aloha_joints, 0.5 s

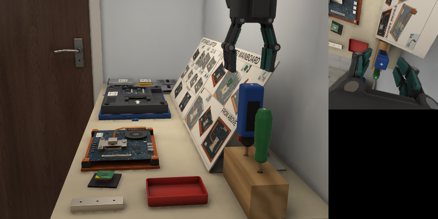R joints 135 -3 35 52 -22 -88 101, 882 50 267, 0 0 -100, 95 31 0, 67. Torso joints 424. Base. Camera 874 -703 365, -22 94 -26, 97 22 0
[2.364, -0.056, 0.611, 0.908, -0.380, -1.538, 1.760, 0.60, 0.424, 0.000, 0.000, 0.000]

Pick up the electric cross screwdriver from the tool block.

[2.358, -0.036, 0.594, 0.952, -0.385, -1.493, 1.750, 0.57, 0.424, 0.000, 0.000, 0.000]
